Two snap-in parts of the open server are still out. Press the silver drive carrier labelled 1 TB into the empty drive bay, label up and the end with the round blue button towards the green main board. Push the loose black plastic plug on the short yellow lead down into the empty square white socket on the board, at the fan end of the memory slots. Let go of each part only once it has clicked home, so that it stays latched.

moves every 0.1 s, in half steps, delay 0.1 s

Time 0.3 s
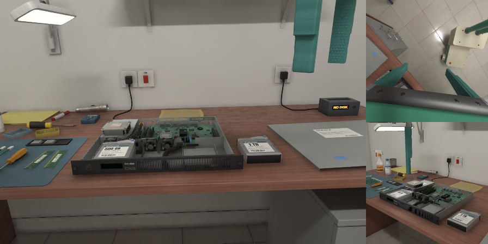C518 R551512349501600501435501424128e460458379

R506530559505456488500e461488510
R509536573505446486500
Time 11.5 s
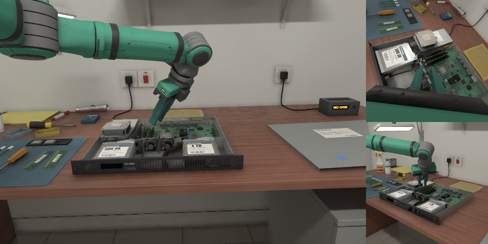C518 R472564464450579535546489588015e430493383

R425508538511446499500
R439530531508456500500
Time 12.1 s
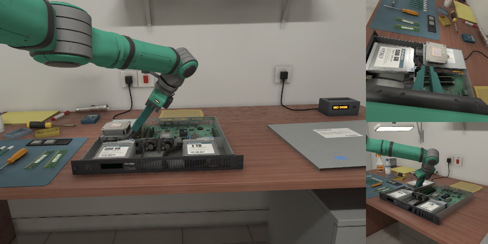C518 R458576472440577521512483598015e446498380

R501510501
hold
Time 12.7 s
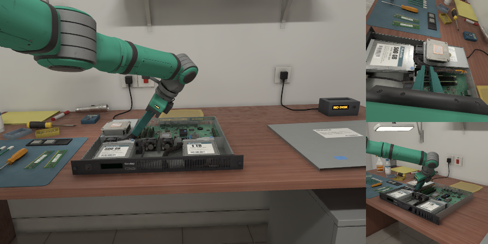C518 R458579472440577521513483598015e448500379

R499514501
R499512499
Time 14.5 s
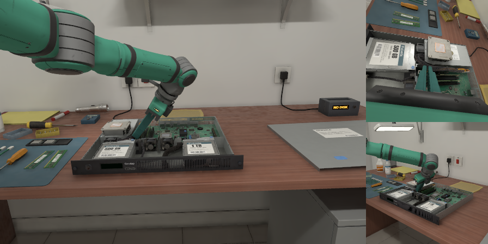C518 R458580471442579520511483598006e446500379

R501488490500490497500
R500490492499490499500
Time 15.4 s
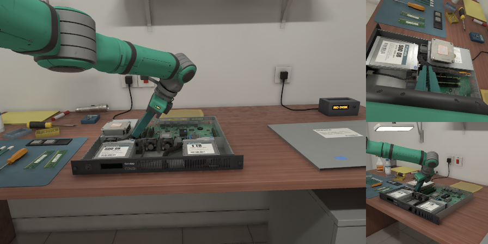C518 R458579469441579515503484599006e449499379

R501492487500492506500
R499494486499492504500
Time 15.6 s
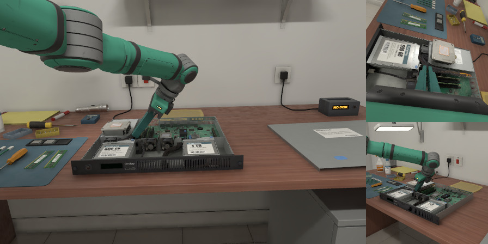C518 R458578468440578515502483599006e451499378

R501494484497494506500
R501494487
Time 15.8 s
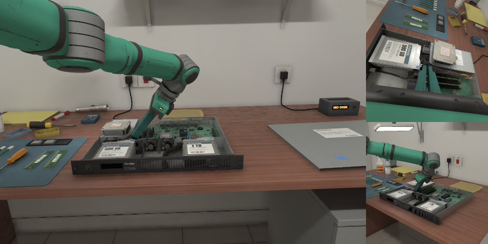C518 R458578467438578513500483599006e452499378

hold
hold
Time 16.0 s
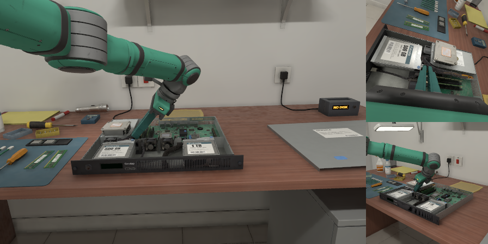C518 R458578466437577513500483599006e452500378

R500494494
hold
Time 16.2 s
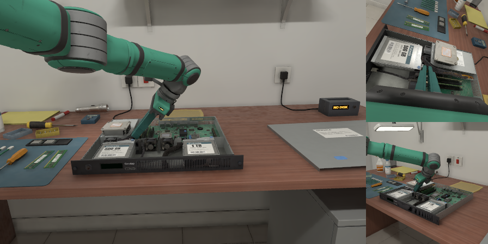C518 R458578466437577513500483599006e452500378

hold
R501496493
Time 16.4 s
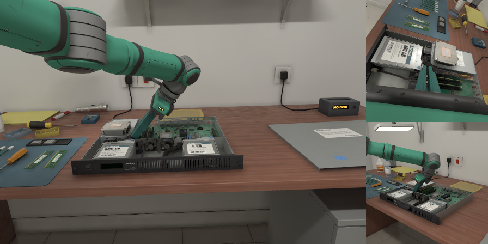C518 R458578466437577513500483599006e452500378

R501500493
R501502493
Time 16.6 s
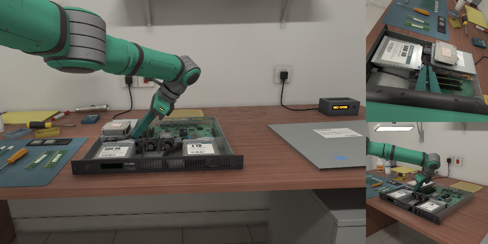C518 R458579466437577513500483599006e452500378

R500504494
hold
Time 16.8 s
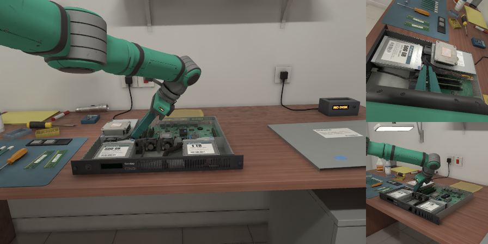C518 R458579466437576513500483599006e453500378

hold
R503504494
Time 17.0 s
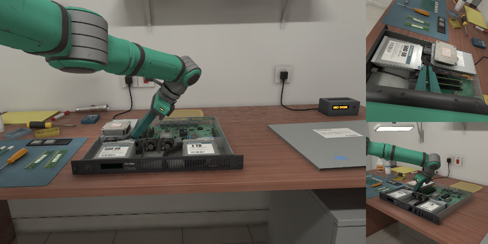C518 R458579466437576513500483599006e453500378

R505502494
hold
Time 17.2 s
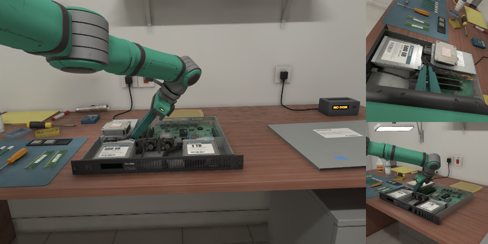C518 R458578466436576513500483599006e454500378

hold
R507502493
R508502494
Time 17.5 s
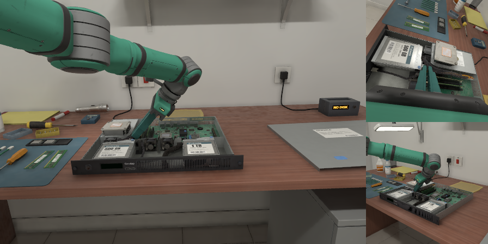C518 R458579466436576513500483599006e454500377

hold
hold
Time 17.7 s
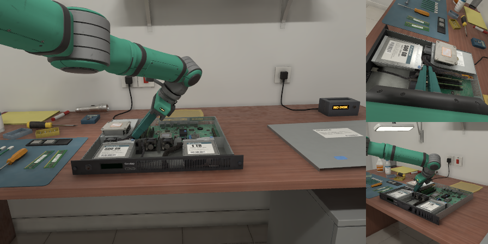C518 R458579466436576513500483599006e455500377

hold
R507502493
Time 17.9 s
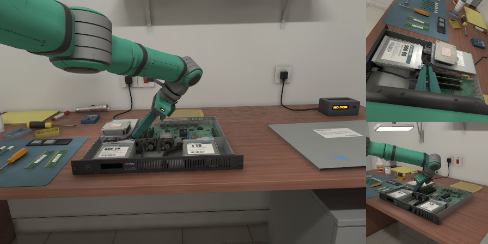C518 R458579466436576513500483599006e455500377

hold
R507502493
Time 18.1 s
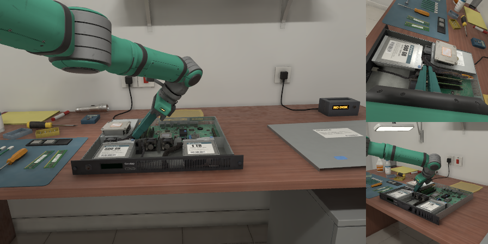C518 R459579466436576513500483599006e454500377

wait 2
R508502494
hold
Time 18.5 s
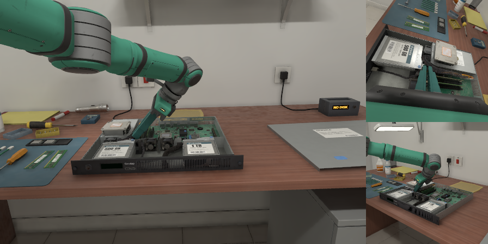C518 R459579466436576513500483599006e455500377

R508502494
hold
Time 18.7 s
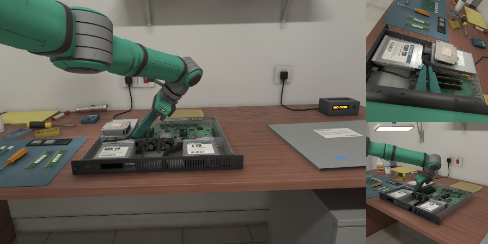C518 R459579466436576513499483599006e455500377

hold
R507500493
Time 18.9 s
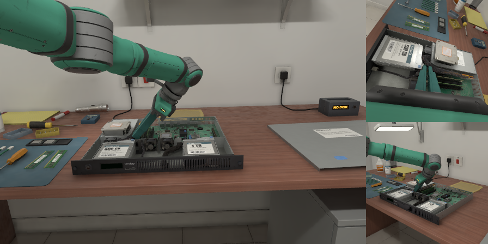C518 R459579466436576513499483599006e456500377

R505500491
R505502491
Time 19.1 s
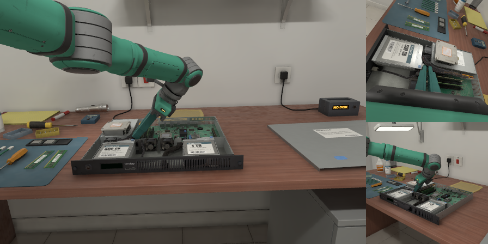C518 R459579466436576513499483598006e454500377

R504502490
R502504491
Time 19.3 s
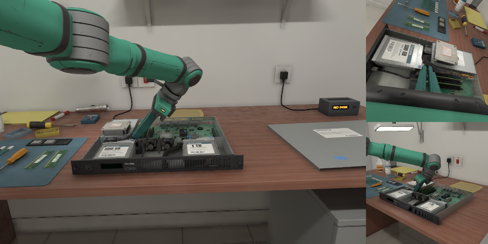C518 R459579466436576513499482598006e453500378

R502506491
hold
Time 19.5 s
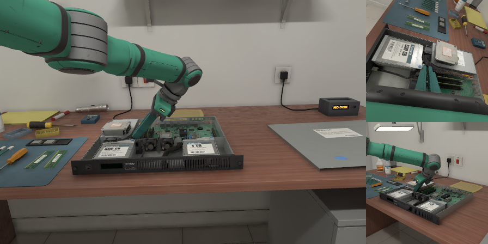C518 R459579466437576513499483598006e453500378

R504506493
hold
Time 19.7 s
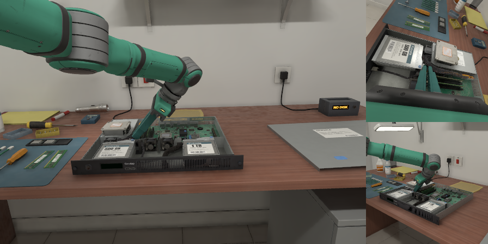C518 R459579466436576513499483598006e454500377

hold
R501508493497500494500
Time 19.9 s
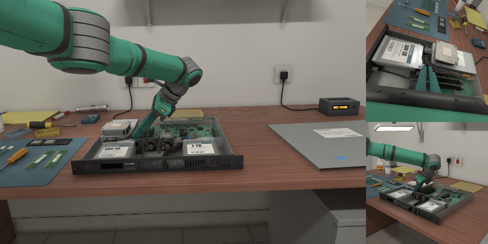C518 R459579466436576513499483598006e454500377

R500510494497502492500
R498512496494502489500
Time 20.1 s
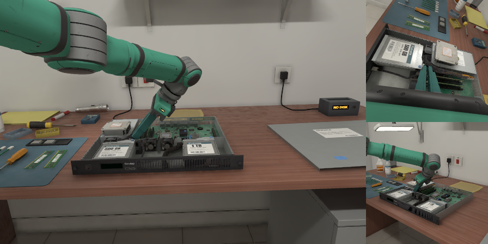C518 R458579466438578513499483598006e450500378

R497514497492502490500
R497514500492502490500
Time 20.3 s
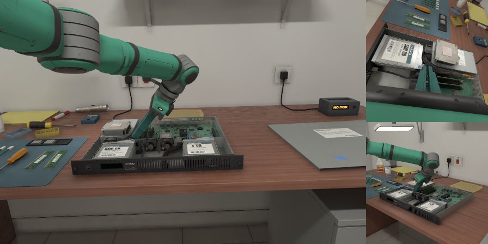C518 R458579466441580512499484599006e448500379

R497514500492502490500
R496516502494500492500
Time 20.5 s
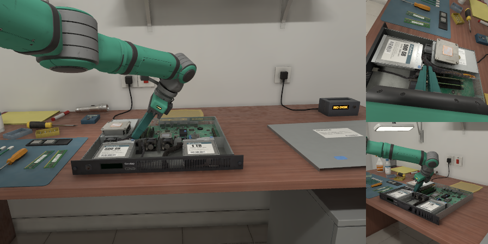C518 R458580466444582511500487599006e448499379

R496516502497500494500
R496514502
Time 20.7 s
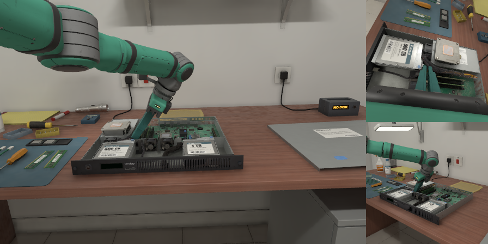C518 R458580467445583509499488599006e449499379

hold
hold
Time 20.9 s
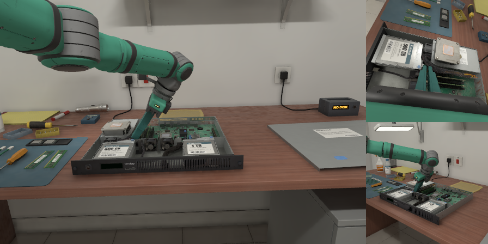C518 R458580467445583509499488599006e449499379

hold
R496514502499500499500
R496516502497500497500
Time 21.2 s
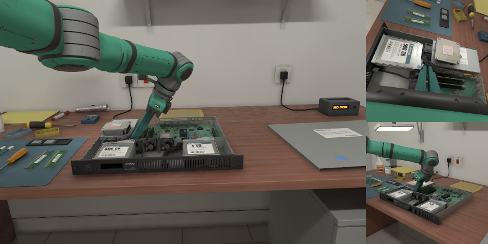C518 R458580467445583509499488599006e450499379

R496516502497500497500
R496518502
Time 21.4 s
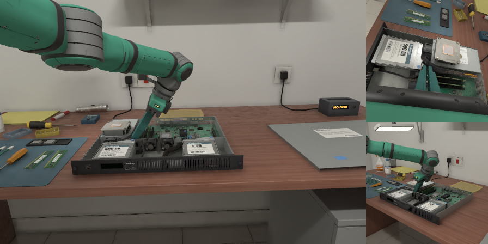C518 R458580467446583508499490599006e452498378

R496518502
hold
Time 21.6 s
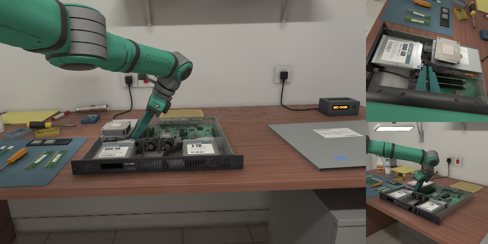C518 R458580467446584507499490600006e453498378

R494518500
hold
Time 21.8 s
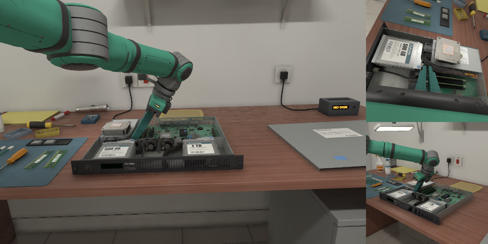C518 R458580467445584508499490600006e453498378

hold
R497510500
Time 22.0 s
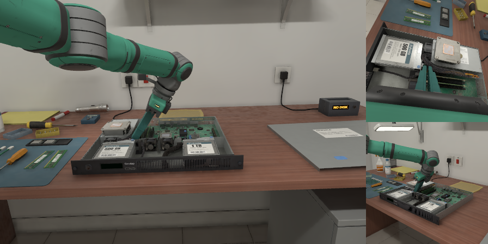C518 R458580467446584508499490600006e452498378

R500502500499500499510
R500500500499500499506
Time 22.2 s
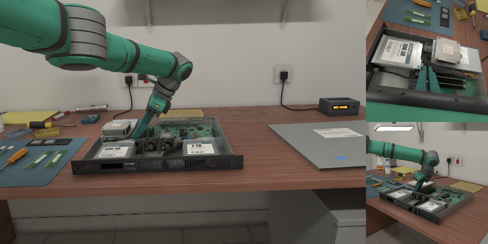C518 R458580467446584507499491600006e453498378

hold
hold
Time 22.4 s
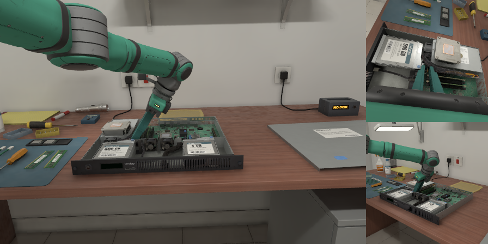C518 R458581467446584507499491600012e453498378

R500498500501502499500
R497494500500504497500
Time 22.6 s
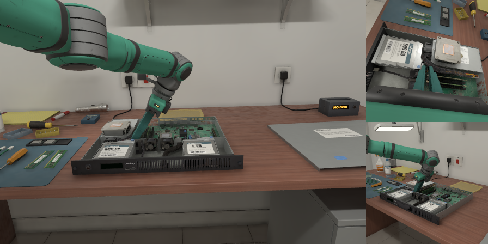C518 R458581467446584507499491600012e451499379

R496490499500504497500
R500486500500504497500
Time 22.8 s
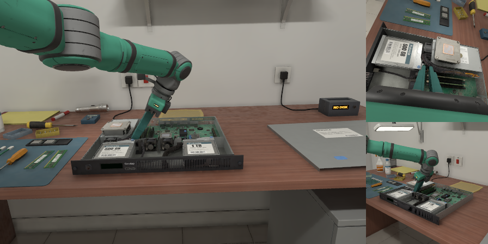C518 R458579467447585509501491600012e446498380

R497486500500504500500
R500492500497512503500
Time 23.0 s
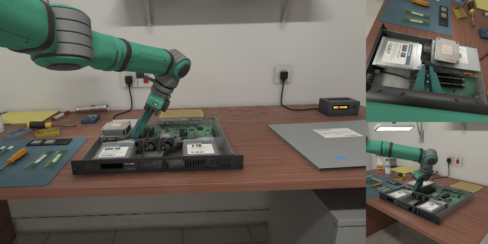C518 R458578467448585509502491600012e443498380

R500498503495520509500
R500500503493526510500
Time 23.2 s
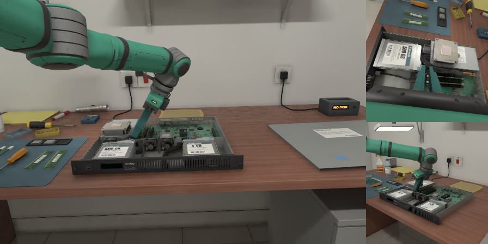C518 R458578467447584511508492599012e442498380

R502500504492528512500
R499500504492526512500
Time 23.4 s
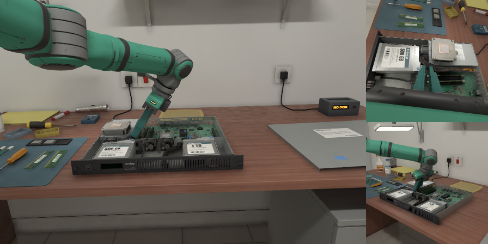C518 R458578467445582515519495598012e441499380

R503500503493524510500
R499500501497516506500
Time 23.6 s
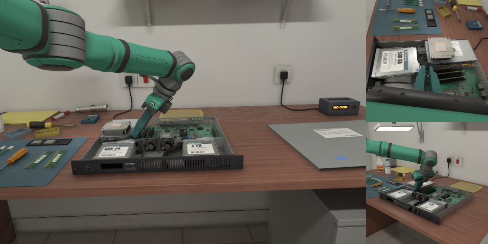C518 R458578468442579519530500595012e441499381

hold
hold
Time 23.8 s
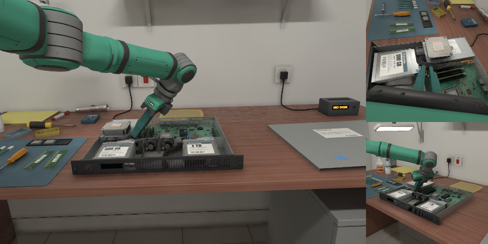C518 R458578468442579520533500594012e439499381

R500500500500500500488
hold
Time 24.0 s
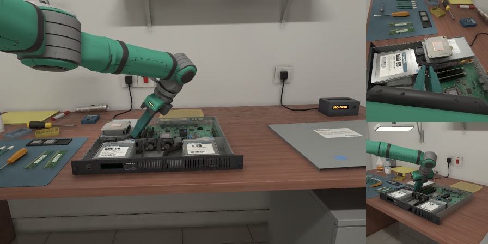C518 R458578468442579520533500594012e439499381

hold
hold
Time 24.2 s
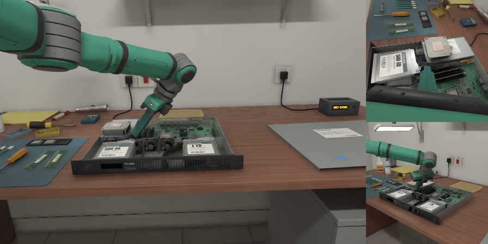C518 R458578468442579520533500594000e439499381

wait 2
R499504499
R499508499
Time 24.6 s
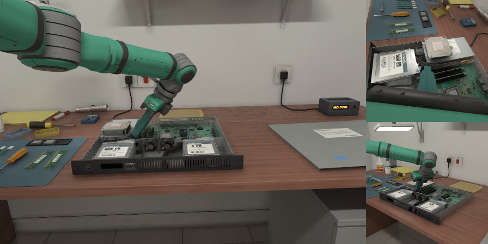C518 R458578468442579520533500594000e439499381

R499512499
R499514499
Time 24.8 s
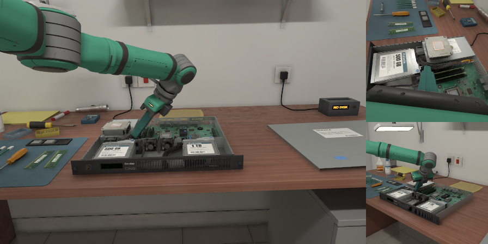C518 R458579468442579520533500594000e439499381

R497514497
hold
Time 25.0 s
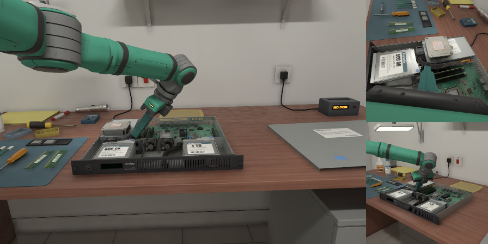C518 R458579468442579521533499594000e439499380

hold
R497518497
R496522496
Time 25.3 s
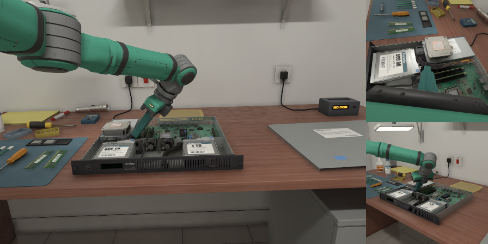C518 R458579468442579521533499594000e439500380

hold
R496522496
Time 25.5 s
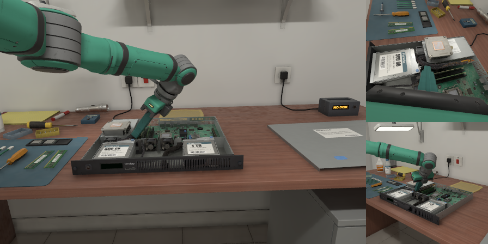C518 R458579468442578521533499594000e439500380

hold
hold
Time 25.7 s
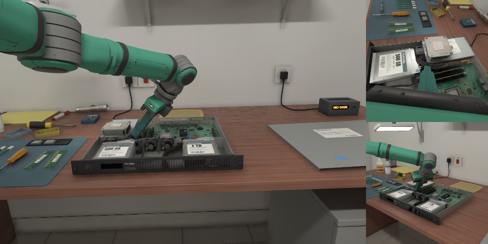C518 R458579468442578521533499594000e439500380

R494524495
R494528495
hold
